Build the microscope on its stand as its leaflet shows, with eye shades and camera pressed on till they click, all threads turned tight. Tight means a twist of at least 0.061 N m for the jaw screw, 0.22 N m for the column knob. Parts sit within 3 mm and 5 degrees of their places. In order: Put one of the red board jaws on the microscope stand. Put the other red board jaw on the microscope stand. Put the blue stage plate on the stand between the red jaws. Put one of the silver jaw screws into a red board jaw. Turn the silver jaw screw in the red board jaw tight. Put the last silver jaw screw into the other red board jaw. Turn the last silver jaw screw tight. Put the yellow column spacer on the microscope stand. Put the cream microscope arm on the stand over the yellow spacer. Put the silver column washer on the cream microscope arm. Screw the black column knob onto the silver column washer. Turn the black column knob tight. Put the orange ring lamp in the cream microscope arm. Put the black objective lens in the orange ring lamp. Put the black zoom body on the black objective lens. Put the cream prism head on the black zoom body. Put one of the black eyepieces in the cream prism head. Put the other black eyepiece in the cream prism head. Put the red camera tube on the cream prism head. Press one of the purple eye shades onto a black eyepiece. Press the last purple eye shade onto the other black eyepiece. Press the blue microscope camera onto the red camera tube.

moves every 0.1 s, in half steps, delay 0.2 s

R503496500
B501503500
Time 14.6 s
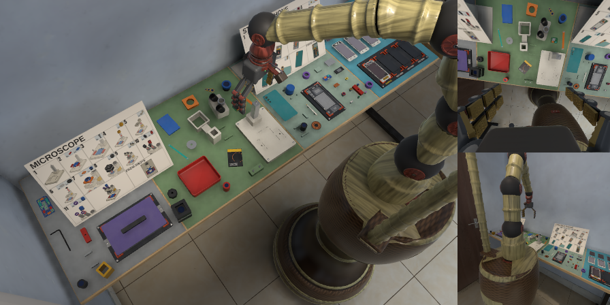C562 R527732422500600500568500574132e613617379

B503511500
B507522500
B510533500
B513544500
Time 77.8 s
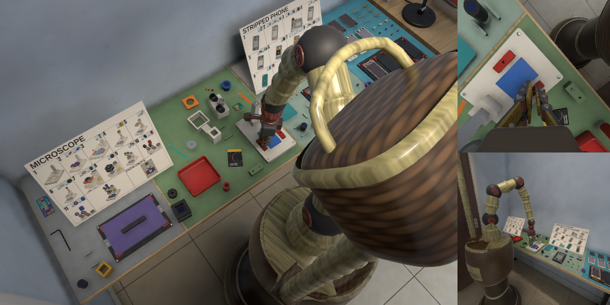C562 R544811425500600501470501405006e554644387

R495496491500606500500
R496496493500560500500
hold
hold
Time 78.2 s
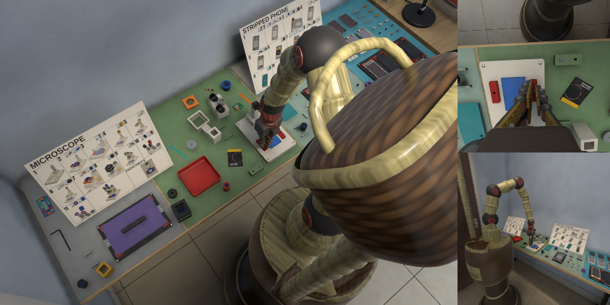C562 R544811424501600500415501447006e554644386

R499496496500500500510
R499496496500500500508
hold
hold
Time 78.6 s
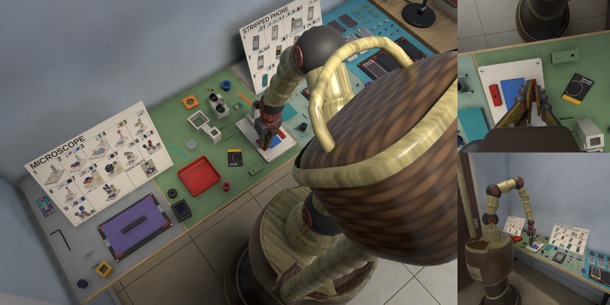C562 R544811424501600500414501449006e554644386

hold
hold
hold
R500498497
R501498499501494501500
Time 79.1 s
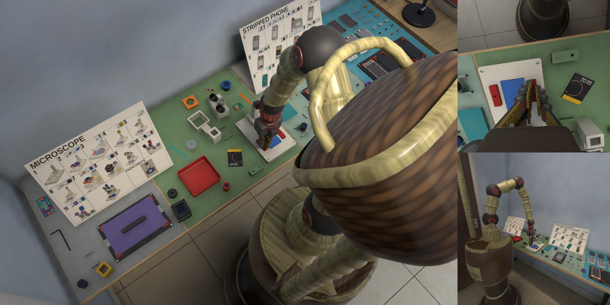C562 R543811423501600500414501449011e554644386

R503496503500458500500
R504494504500414500500
R503494506500384500500
R503496503499376501500
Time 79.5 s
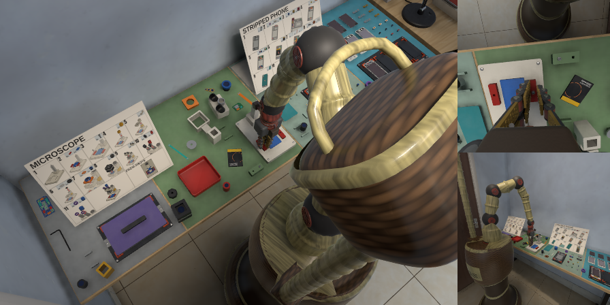C562 R544811424500600500426501433015e554644386

R503496503500374500500
R501498504500376500500
R498498504500376500500
R498498504500374500500
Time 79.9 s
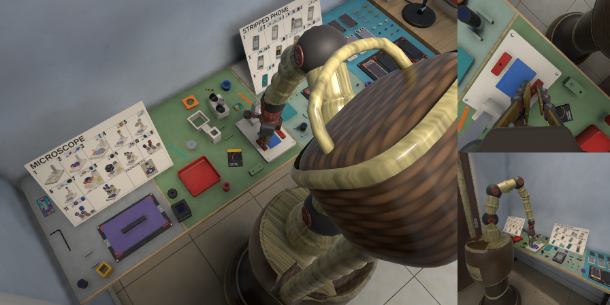C562 R544811425500600500492500400014e555644387

R497496503500374500500
R496496501500376500500
R493496501500376500500
R494496500500374500500
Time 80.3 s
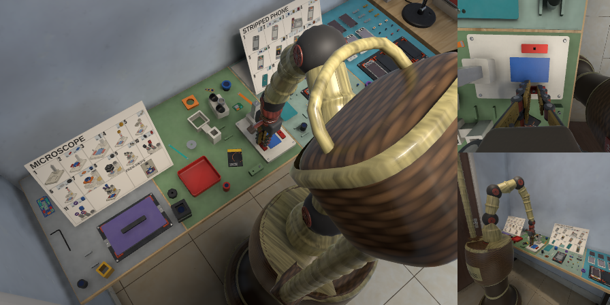C562 R544811426500600500580500439014e554645387

R493496498500374500500
R494498497500376500500
R494498494500376500500
R494496494500374500500
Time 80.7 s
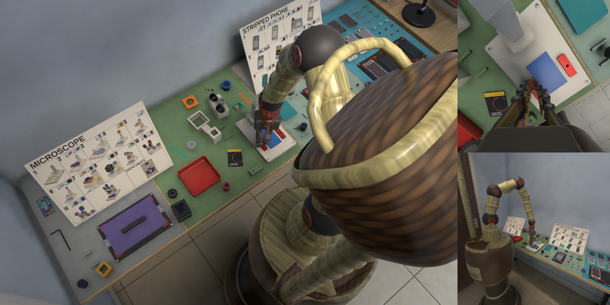C562 R542811427500600500597500523015e553645387

R496496493500374500500
R497496491499376501500
R499498490499376501500
R500496492501376501500
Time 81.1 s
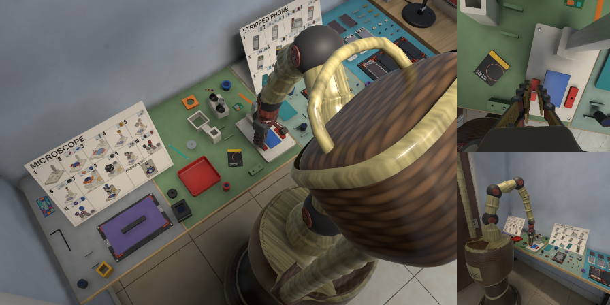C562 R541811426500600500543500590014e553644387

R500496492501374501500
R503496492500374500500
R504498490500374500500
R504498493500376500500
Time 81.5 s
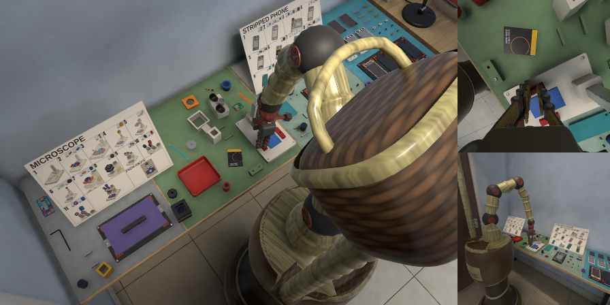C562 R541811425500600500458500591014e553644386

R506498494500376500500
R507500496500378500500
R506500497500414500500
R503498497501462501500
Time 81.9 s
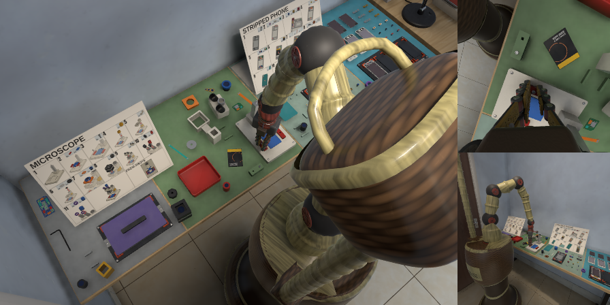C562 R542811424500600500406500535014e553644386

hold
hold
R500496497500500500486
hold
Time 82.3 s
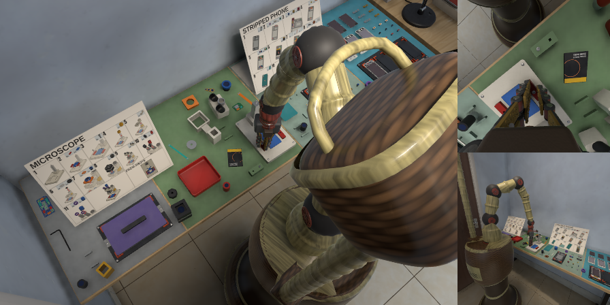C562 R543811424500600500400500497015e554644386

hold
hold
hold
hold
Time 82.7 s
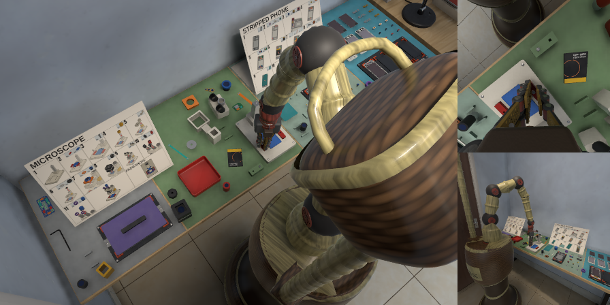C562 R543811423500600500400500497008e554644386

hold
hold
R500496497500504500500
R499496499500540500500
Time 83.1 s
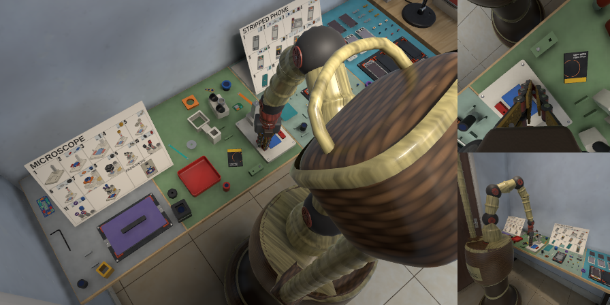C562 R543811423500600500400500497007e554644386

R496498498500586500500
R494498500501616499500
R496498501500624500500
R496498501500626500500
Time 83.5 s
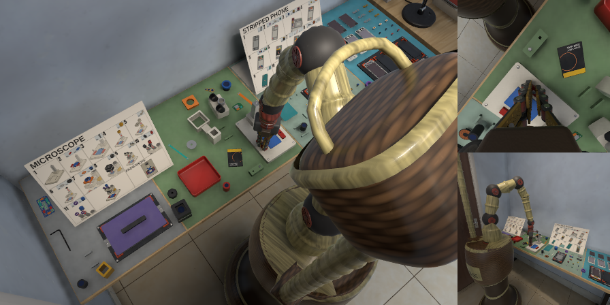C562 R542811424500600500407500536007e553644386

R497498503500626500500
R500498503500624500500
R500498503500626500500
R503498503500626500500
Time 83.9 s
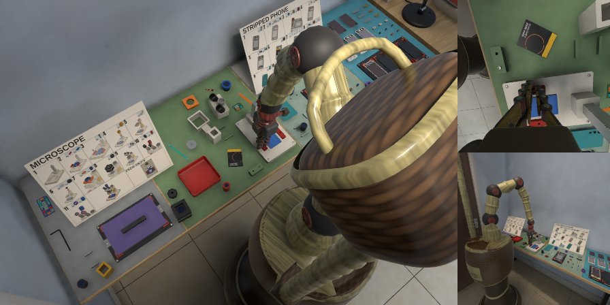C562 R541811425500600500469500595007e553645387

R504498502500626500500
R506498500500624500500
R506498500500624500500
R507498499500626500500
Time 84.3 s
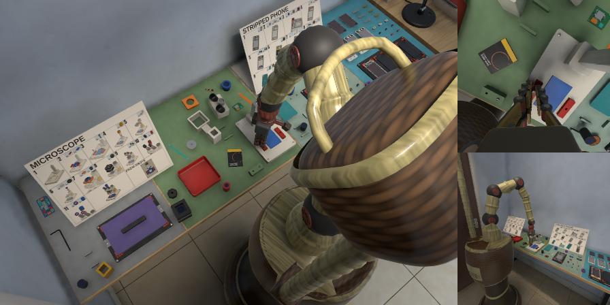C562 R541811426500600500545500590007e553645387

R507498496500626500500
R507498496500624500500
R507498493500624500500
R506498492500626500500
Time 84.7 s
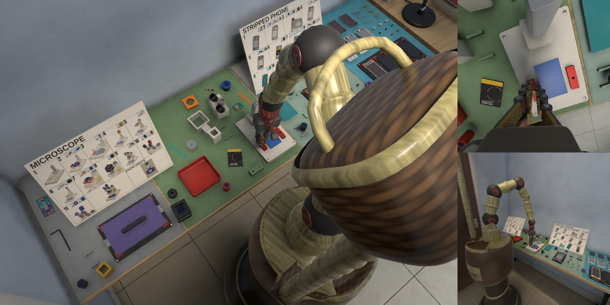C562 R543811427500600501599500511007e554645388

R506498492499626499500
R504498490499626501500
R503498489499624501500
R500498489499624501500
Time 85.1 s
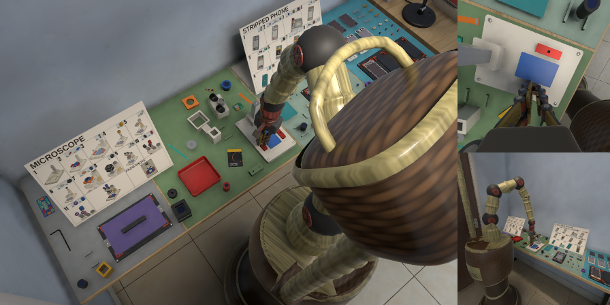C562 R544811426500600501572500430007e554645387

R500498489500624500500
R497498489500626500500
R496498490499626501500
R495498491499624501500
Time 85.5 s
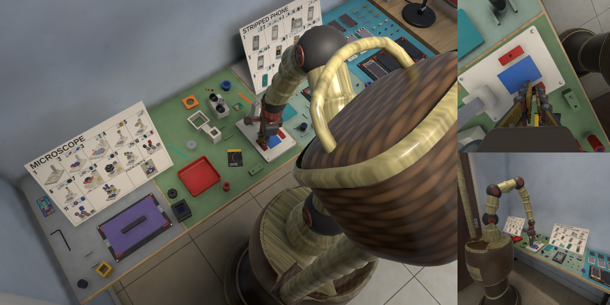C562 R544812425500600501503501400007e555645387

R495498491499622501500
R494498494500586500500
R497498497500538500500
hold
